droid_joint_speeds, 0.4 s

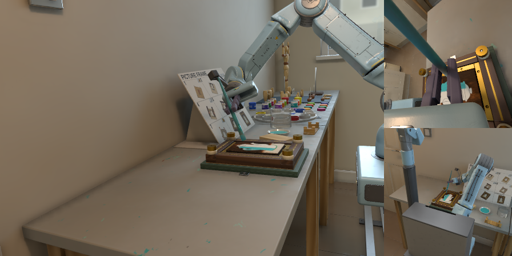R joints 17 39 33 107 42 68 53, 521 232 158, -15 91 -38, 93 0 -37, 9. Torso joints 398. Base. Camera 204 1108 304, 44 -87 -20, -90 -44 -7

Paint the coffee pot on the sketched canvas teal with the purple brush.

[0.38, -0.21, 0.04, 0.14, -0.29, 0.19, -0.19, 1.00, -0.002, 0.000, 0.000, 0.000]
